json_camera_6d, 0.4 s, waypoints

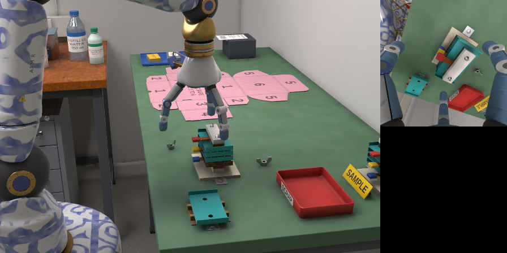R 20 -8 1063, 1 92 39, 99 -7 14, 138, tips 0 -77 147, 67 38 146, -66 38 146. Base. Camera 1362, -2 -92 -38
{"arm": {"position": [0.020, -0.008, 1.063], "rotation": [-0.153, -0.382, 0.912, 0.988, -0.070, 0.136], "gripper": 0.138, "thumb": [0.000, -0.077, 0.147], "index": [0.067, 0.038, 0.146], "middle": [-0.066, 0.038, 0.146]}, "base": [0.000, 0.000, 0.000]}

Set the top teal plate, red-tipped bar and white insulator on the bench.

{"arm": {"position": [0.021, 0.020, 1.075], "rotation": [-0.157, -0.379, 0.912, 0.987, -0.075, 0.139], "gripper": 0.138, "thumb": [0.000, -0.077, 0.147], "index": [0.066, 0.038, 0.147], "middle": [-0.067, 0.038, 0.146]}, "base": [0.000, 0.000, 0.000]}
